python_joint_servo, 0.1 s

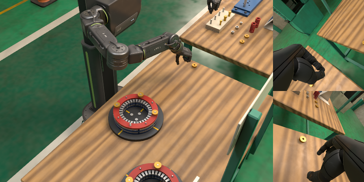R joints 92 30 -97 107 74 -49 27, 486 26 114, -1 -1 -100, 54 84 -1, 28, tips 12 11 104, 13 67 106, 6 37 62, -8 34 56, -18 33 50. L joints 143 88 -126 118 91 -68 14, 453 359 238, 0 0 -100, -95 30 0, 0, tips 12 -33 103, 16 -42 105, 5 -37 57, -8 -34 51, -18 -34 46. Torso joints 713. Base. Camera 1041 -1088 1172, -42 54 -72, 79 61 -1
right.servo_j([1.598, 0.520, -1.702, 1.871, 1.285, -0.860, 0.465])
right.gripper.move(0.028)
right.move_thumb(0.012, 0.011, 0.104)
right.move_index(0.013, 0.067, 0.106)
right.move_middle(0.006, 0.037, 0.062)
right.move_ring(-0.008, 0.034, 0.056)
right.move_little(-0.018, 0.033, 0.050)
left.servo_j([2.490, 1.541, -2.194, 2.060, 1.584, -1.185, 0.238])
left.gripper.move(0.000)
left.move_thumb(0.012, -0.033, 0.103)
left.move_index(0.016, -0.042, 0.105)
left.move_middle(0.005, -0.037, 0.057)
left.move_ring(-0.008, -0.034, 0.051)
left.move_little(-0.018, -0.034, 0.046)
torso.move(0.713)
base.move(0.000, 0.000, 0.000)

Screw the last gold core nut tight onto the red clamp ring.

right.servo_j([1.559, 0.245, -1.698, 1.613, 1.294, -0.837, 0.431])
right.move_ring(-0.008, 0.033, 0.056)
right.move_little(-0.017, 0.032, 0.050)
left.servo_j([2.490, 1.542, -2.193, 2.060, 1.586, -1.184, 0.237])
left.move_thumb(0.012, -0.037, 0.102)
left.move_index(0.016, -0.043, 0.105)
left.move_middle(0.005, -0.037, 0.058)
left.move_little(-0.017, -0.034, 0.046)
